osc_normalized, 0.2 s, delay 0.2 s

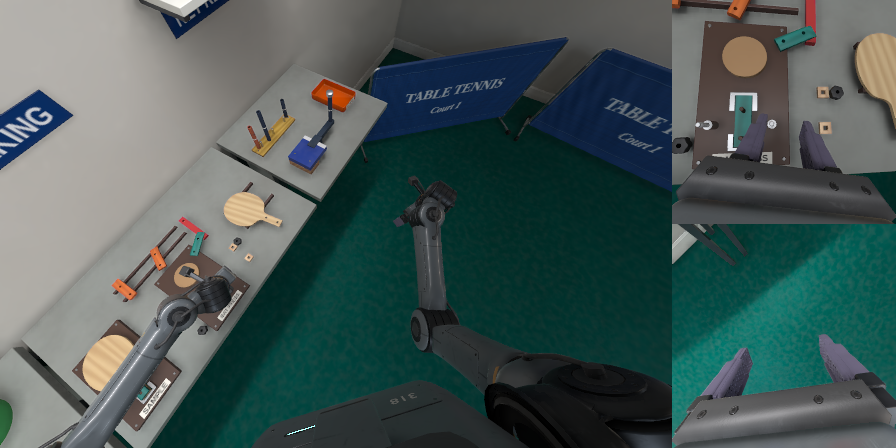R 472 -355 95, 17 9 -98, 37 -93 -2, 94. L 413 336 100, 43 30 -85, 57 -82 0, 46. Base. Camera 214 -14 864, 35 -9 -93, -24 -97 0

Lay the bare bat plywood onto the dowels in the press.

[0.000, 0.000, 0.000, 0.000, 0.000, 0.000, -1.00, 0.216, -0.182, 0.002, 0.030, -0.032, 0.084, 0.02, 0.000, 0.000, 0.000]
